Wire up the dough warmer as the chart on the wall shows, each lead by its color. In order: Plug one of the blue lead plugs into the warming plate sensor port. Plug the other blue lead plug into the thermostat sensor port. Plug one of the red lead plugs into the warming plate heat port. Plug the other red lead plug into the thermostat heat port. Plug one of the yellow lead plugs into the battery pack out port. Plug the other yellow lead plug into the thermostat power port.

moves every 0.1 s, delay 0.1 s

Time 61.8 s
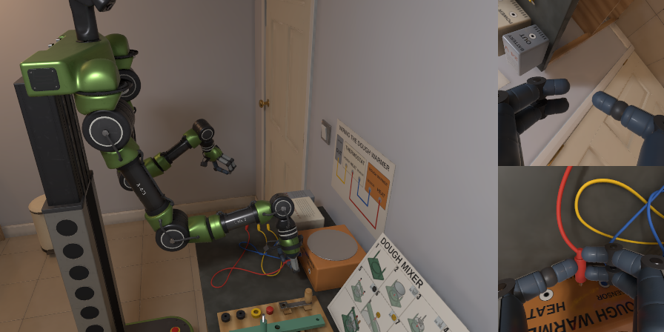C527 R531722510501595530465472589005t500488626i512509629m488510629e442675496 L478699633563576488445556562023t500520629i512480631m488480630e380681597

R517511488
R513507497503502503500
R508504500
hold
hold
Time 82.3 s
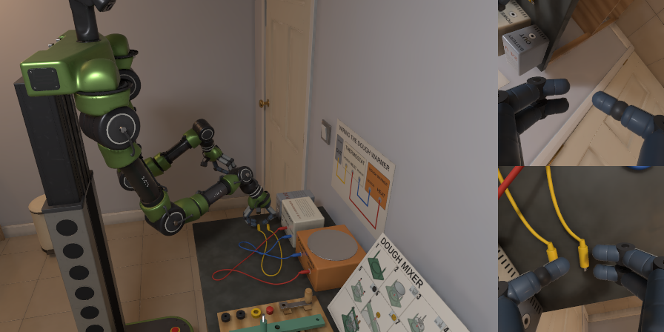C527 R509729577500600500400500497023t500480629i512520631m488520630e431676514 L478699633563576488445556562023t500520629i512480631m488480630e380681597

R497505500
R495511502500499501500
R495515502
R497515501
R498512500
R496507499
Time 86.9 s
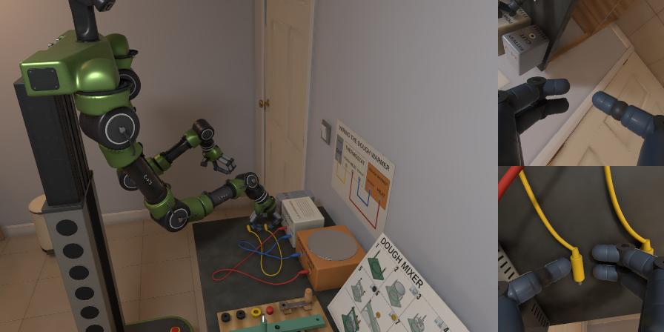C527 R515736578501600500400501495021t500481628i512520630m488520630e434674517 L478699633563576488445556562023t500520629i512480631m488480630e380681597

hold
Rt500497503m500499501
hold
Rt500496503i500500501
Rt500495504
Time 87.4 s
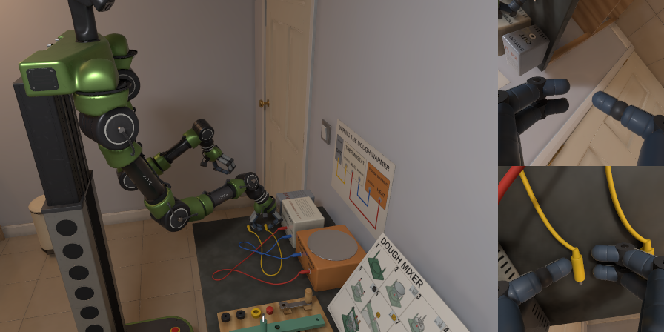C527 R515736578501600500400501495020t500482628i512519630m488519630e435674517 L478699633563576488445556562023t500520629i512480631m488480630e380681597

hold
R498506498500500501500
Rt500494504m500500501
Rt500502502i500495500m500495500
Rt500503501
Rm500495500
Rt500503501i500495500m500495500
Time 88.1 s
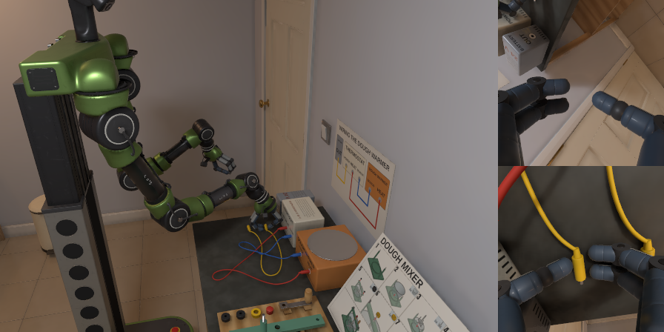C527 R515736578501600500400501495016t500483628i512516630m488516630e435674517 L478699633563576488445556562023t500520629i512480631m488480630e380681597

Rt500503501i500495500m500495500
hold
Rt500500502i500496501m500496501
Rt500498501i500501500m500500501
Rt500503499i500498499m500497499
Rt500508495i500495496m500494496
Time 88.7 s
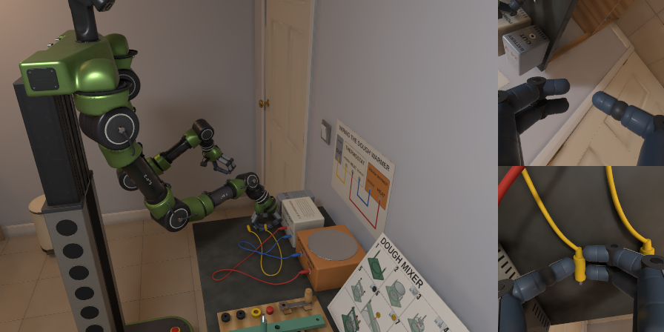C527 R515736578501600500400501495008t500485628i512510631m488510631e435674517 L478699633563576488445556562023t500520629i512480631m488480630e380681597

Rt500511493i500492495m500492495
Rt500510495i500492496
R499500499
R499493499
R497484499500502498500
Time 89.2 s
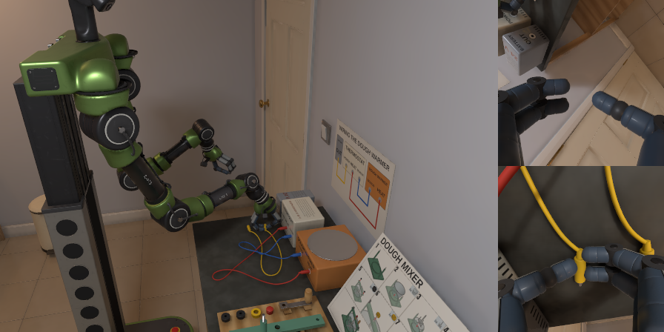C527 R515736578500600500400500495005t500488626i512509628m488509628e435674517 L478699633563576488445556562023t500520629i512480631m488480630e380681597

R495475501502505496500
R491469505504511493500
R486469510509518491500
R486472514513524490500
R491477517517528492500
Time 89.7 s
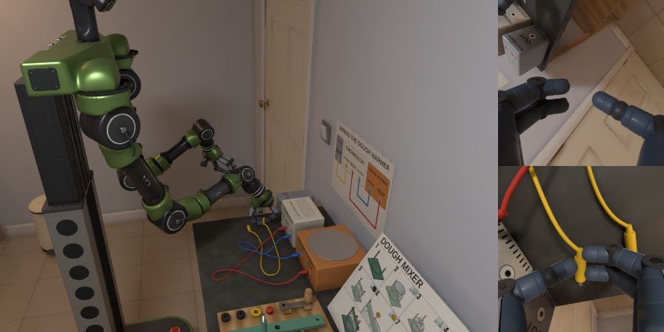C527 R512727579507600504400506505005t500488626i512509629m488510629e431676516 L478699633563576488445556562023t500520629i512480631m488480630e380681597

R497482518519530494500
R502487518521530497500
R506491518520531500500
R507495517518531504500
R507497516515531509500
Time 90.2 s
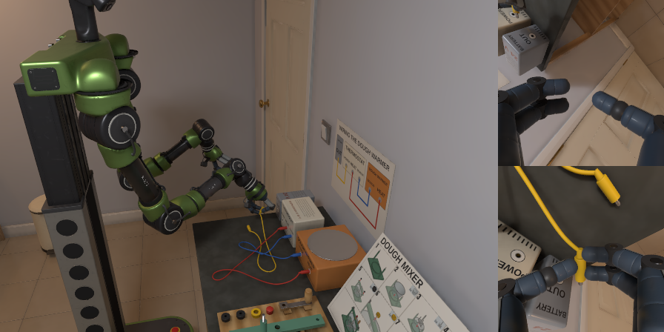C527 R511720587520595524412507547005t500488626i512509629m488510629e429676516 L478699633563576488445556562023t500520629i512480631m488480630e380681597

R507498515513530515500
R507499513510529520500
R507501511508527524500
R506505508507524527500
R505509506507521527500
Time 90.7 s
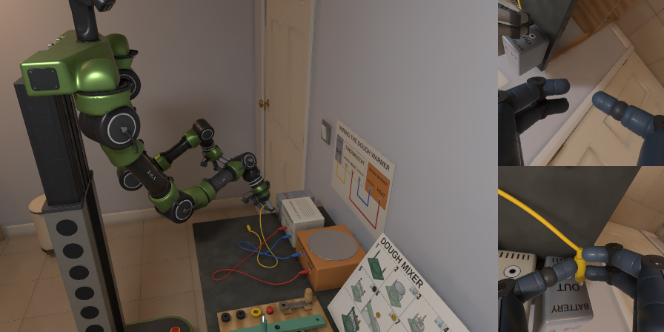C527 R515720594513593533441480578005t500488626i512509629m488510629e439670525 L478699633563576488445556562023t500520629i512480631m488480630e380681597

R505512504508519525500
R505512502508516522500
R507512502507512516500
R511510502504507510500
R511508502
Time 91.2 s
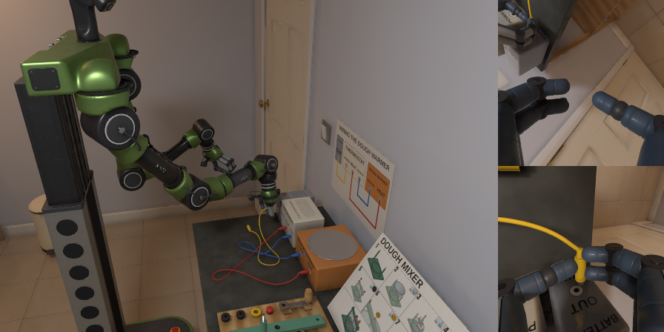C527 R517725596492590543473457586005t500488626i512509629m488510629e452662530 L478699633563576488445556562023t500520629i512480631m488480630e380681597

R508504501501501502500
hold
hold
hold
hold
hold
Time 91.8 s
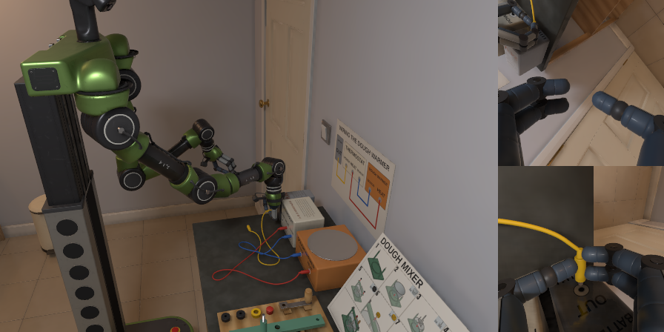C527 R520727597489589545478454586005t500488626i512509629m488510629e456658532 L478699633563576488445556562023t500520629i512480631m488480630e380681597

hold
hold
hold
hold
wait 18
R501499499501499498500
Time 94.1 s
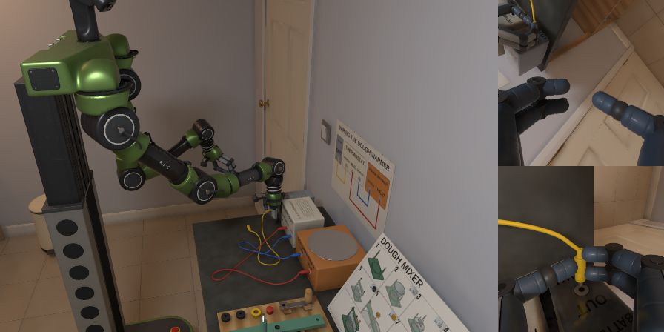C527 R520727597489589545478454586005t500488626i512509629m488510629e456658532 L478699633563576488445556562023t500520629i512480631m488480630e380681597

R503499499501497498500t500507496i500493497m500493497
R504499499501497498500t500505498i500495498m500494498
R504499500
R503499500
R504499500t500506497i500494497
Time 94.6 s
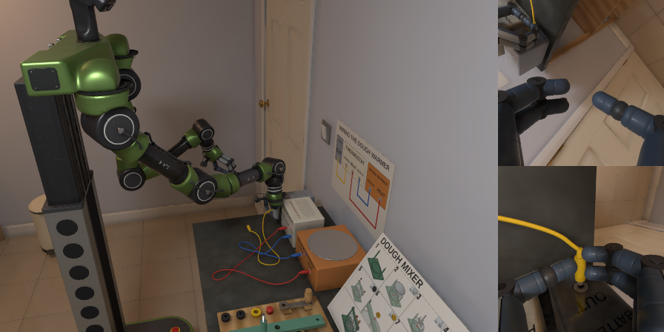C527 R521727597489589545474454585005t500488627i512509630m488510630e456658532 L478699633563576488445556562023t500520629i512480631m488480630e380681597

R505498500
R506498500
R508498501t500508496i500493496m500493496
R510497501t500509495i500492495m500492495
R512497501t500510494i500491495m500491495
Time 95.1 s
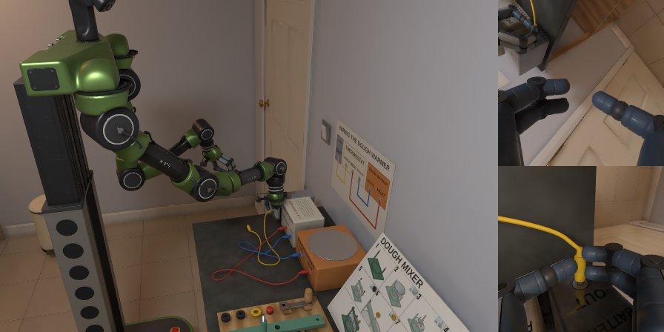C527 R522727598489589545474454585005t500488627i512509630m488510630e458656533 L478699633563576488445556562023t500520629i512480631m488480630e380681597

R514495501t500509495
R515495501t500509495i500490494
R514496501
R510497500
R505498499
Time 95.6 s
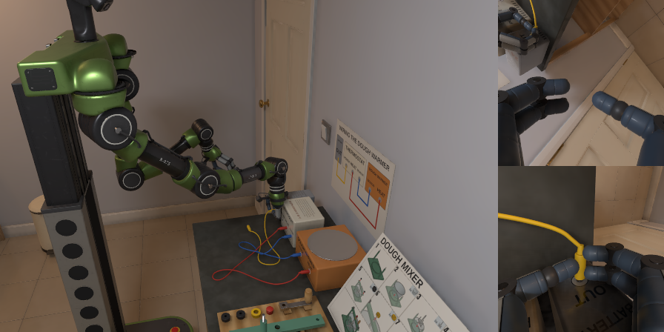C527 R523727598490589545474454585004t500489626i512510631m488509630e460654534 L477699633564576488445556562023t500520629i512480631m488480630e380681597

R501499498
R498500498
R498500498
hold
hold
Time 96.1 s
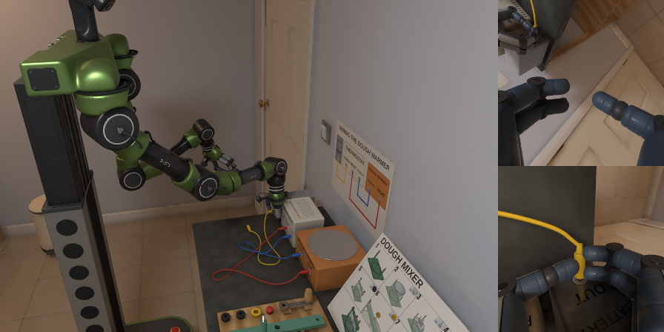C527 R523727598491589545474454585003t500490626i512510631m488509630e458656533 L478699633563576488445556562023t500520629i512480631m488480630e380681597

hold
hold
R500499498500500500500
R501497498
R503497498
R505497499501500500500
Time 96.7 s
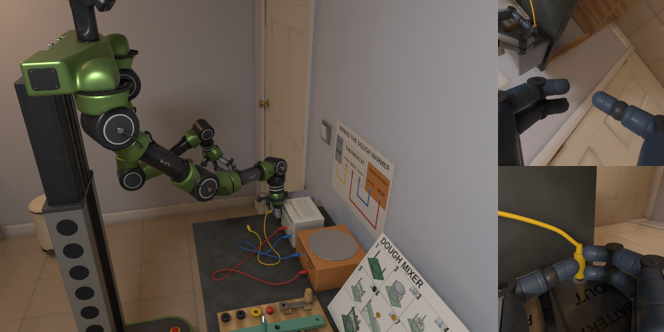C527 R523727598491589545474455585003t500490626i512510631m488509630e458656533 L478699633563576488445556562023t500520629i512480631m488480630e380681597

R507497499
R509497500
R511497501
R514496502
R515496502
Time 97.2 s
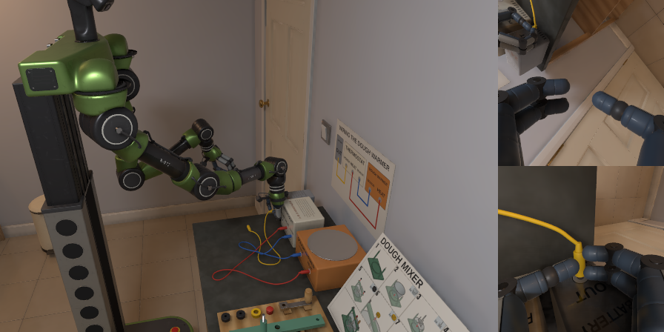C527 R524727598491589545474455585003t500490626i512510631m488509630e459655533 L477699633563576488445556562023t500520629i512480631m488480630e380681597

R515496503
R511497502
R505498500
R501498500
R499499499
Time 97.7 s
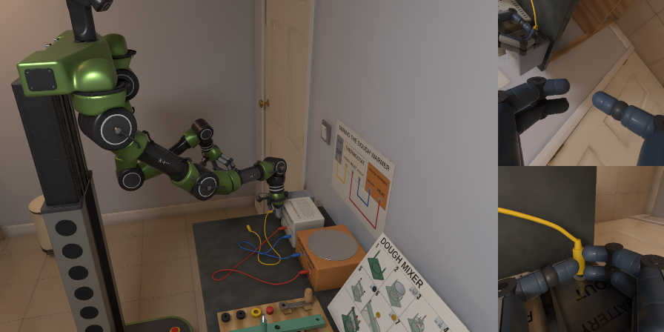C527 R525727598494589545475455586003t500489626i512510631m488509630e459655533 L477699633564576488445556562023t500520629i512480631m488480630e380681597

R498499499
hold
hold
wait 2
R500498499500499501500
R501496499500500500500
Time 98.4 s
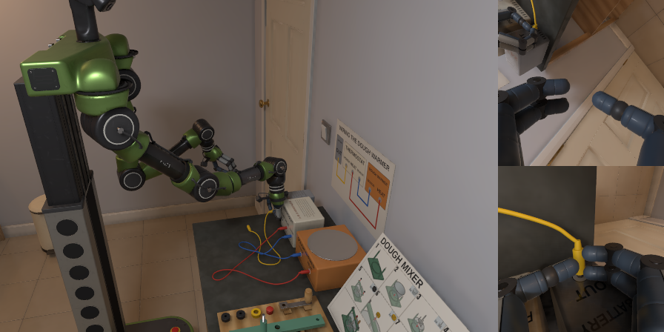C527 R524727598493589545474455585003t500489627i512510631m488509630e458656533 L478699633563576488445556562023t500520629i512480631m488480630e380681597

R503496500
R505496500501500500500
R507496501
R509495501
R511495502
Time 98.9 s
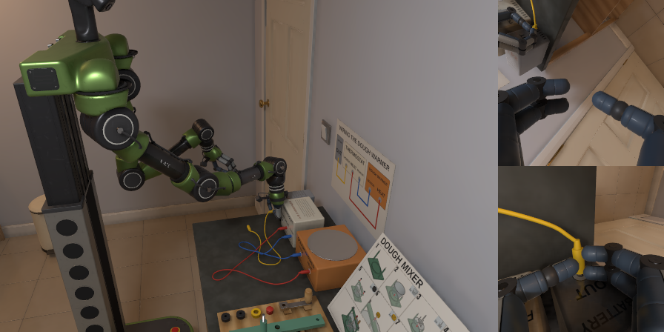C527 R524726598494589545475455586003t500489627i512509631m488509630e458656533 L478699633563576488445556562023t500520629i512480631m488480630e380681597

R514495503
R516495503
R516496503
R512497502
R507497501
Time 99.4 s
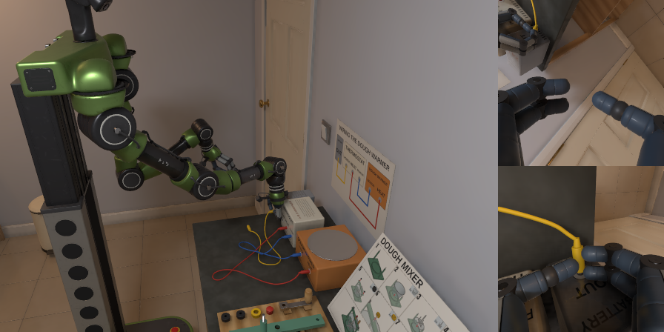C527 R525726598495589545475455586003t500489627i512509630m488509630e459655533 L477698632564576488445556562023t500520629i512480631m488480630e380681597

R504498500
R501499500
R501499500
R501499500
hold
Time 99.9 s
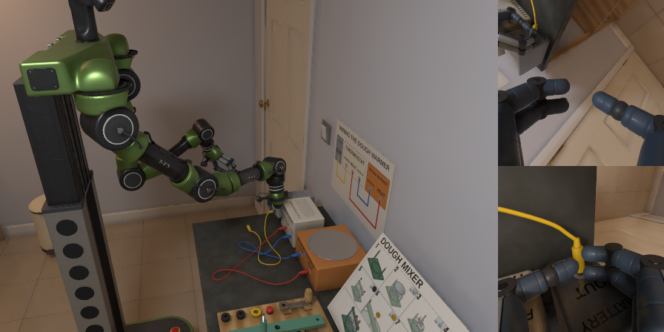C527 R525726598495589545475455586003t500489627i512509630m488509630e458656533 L478699633563576488445556562023t500520629i512480631m488480630e380681597

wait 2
R495499498500500500500
R488499496500500499500
R483500494497498499500
R479502492494495499500t500508495i500492495
R482501493491493497500t500509495i500492495
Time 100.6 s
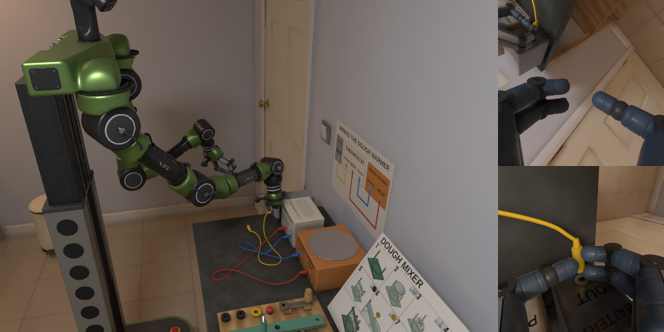C527 R522727597496590544473457586003t500489627i512509630m488509630e455659531 L478699633563576488445556562023t500520629i512480631m488480630e380681597

R485502493488491497500i500491495m500491495
R489502495485489496500t500510494
R490503495483488496500
R492504495483488495500
R492505495484488495500
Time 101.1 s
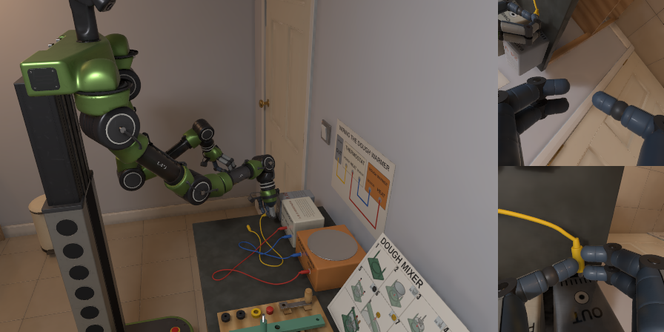C527 R516728594495597525459475588003t500489627i512508630m488509630e451660534 L478699633563576488445556562023t500520629i512480631m488480630e380681597

R493505495485489495500
R494505496486490496500
R495506496488492496500
R495508496490493497500
R496511496493495498500
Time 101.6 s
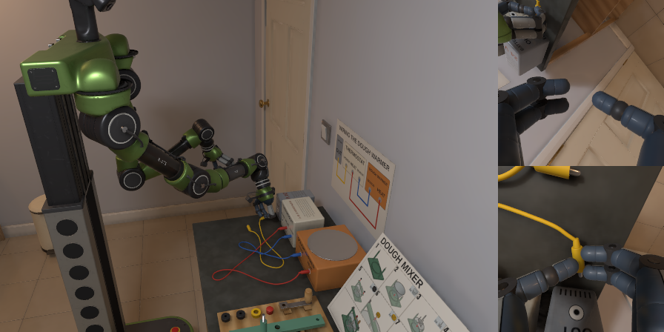C527 R514731592499600505446495584003t500489627i512509631m488509630e450657539 L478699633563576488445556562023t500520629i512480631m488480630e380681597

R497512496
R497509497
R498505498
hold
hold
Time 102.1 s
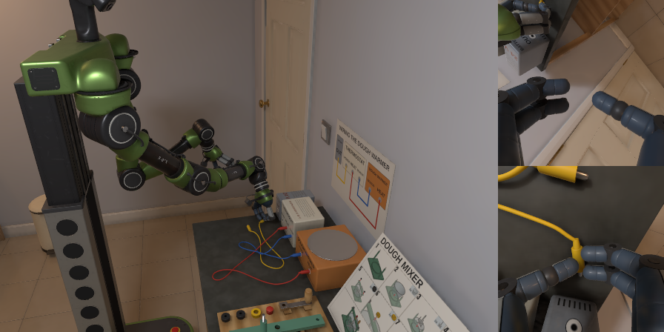C527 R514734592500600500443500582003t500489627i512509630m488509630e450655541 L478699633563576488445556562023t500520629i512480631m488480630e380681597

hold
Rt500508496i500493497m500493496
Rt500503499i500498499m500497499
Rt500499500i500501500m500501500
Rt500498500i500502500m500502500
Rt500496500i500504500m500504500
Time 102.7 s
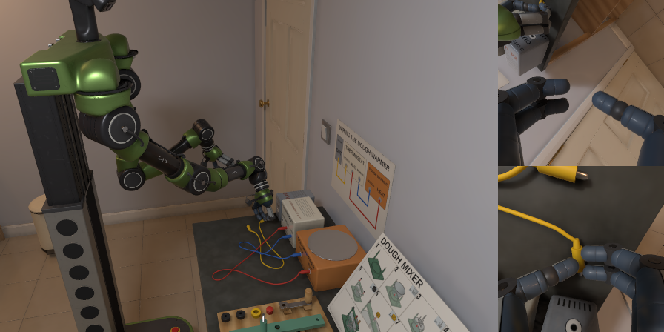C527 R514734592500600500443500582003t500489627i512509631m488509631e450655542 L478699633563576488445556562023t500520629i512480631m488480630e380681597

Rt500495501i500505500m500505500
Rt500490502i500509500m500509500
Rt500489502
Rt500494502
Rt500500501
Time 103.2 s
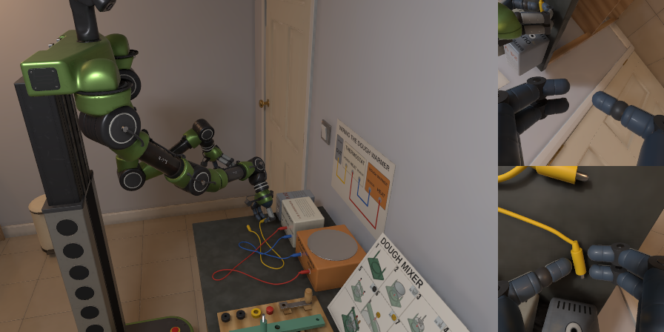C527 R513735591500600500443500582017t500482628i512515630m488515631e450655542 L478699633563576488445556562023t500520629i512480631m488480630e380681597

hold
hold
R499499498
R495499496
R492499493
R492499494
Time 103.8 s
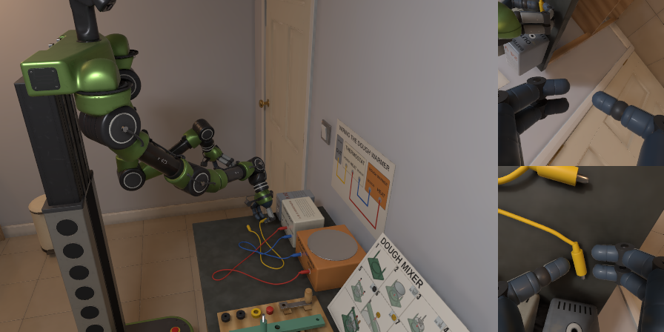C527 R513735591500600500443500582023t500480629i512519631m488519631e450656541 L478699633563576488445556562023t500520629i512480631m488480630e380681597

R495499496
hold
hold
hold
R501499499500495500500
R502499498500490500500
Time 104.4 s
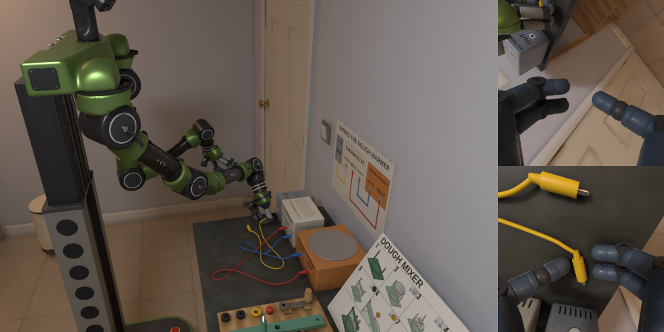C527 R511735590500600500443500582022t500480629i512519631m488519631e448658539 L478699633563576488445556562023t500520629i512480631m488480630e380681597

R502504498500490500500
R501508498
R500508499
Rt500499501
R499506499500500500500
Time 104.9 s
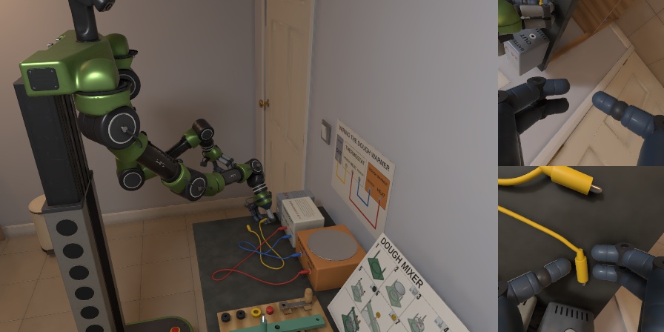C527 R512736590500600500436500577021t500481628i512519630m488519630e447659539 L478699633563576488445556562023t500520629i512480631m488480630e380681597

Rt500498502
Rt500498503
hold
Rt500502502i500496500m500496500
Rt500503502
Ri500496501m500496501
Rt500503502i500496501m500496501
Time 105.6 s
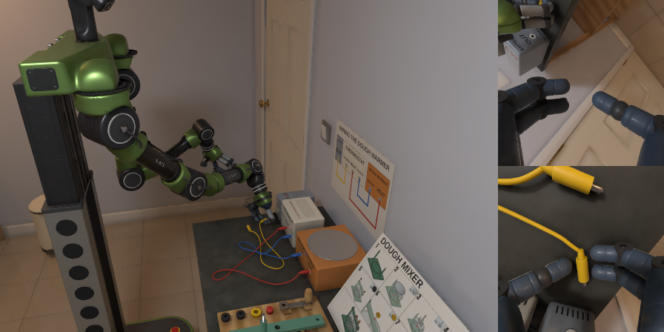C527 R513736590501600500436501577017t500483628i512517630m488517630e448659539 L478699633563576488445556562023t500520629i512480631m488480630e380681597

Rt500503502i500496501m500496501
Ri500495500m500495500
Rt500503501i500495500m500495500
Rt500498501i500495500m500498500
Rt500499501i500501500m500500501
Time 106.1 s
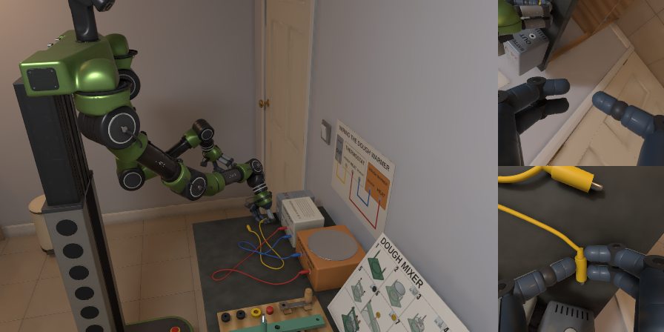C527 R513736590501600500436501577008t500487628i512511630m488512630e448659539 L478699633563576488445556562023t500520629i512480631m488480630e380681597

Rt500503499i500498499m500497499
Rt500508496i500495497m500494497
Rt500511494i500492496m500492496
R497501498m500492496
R498495498
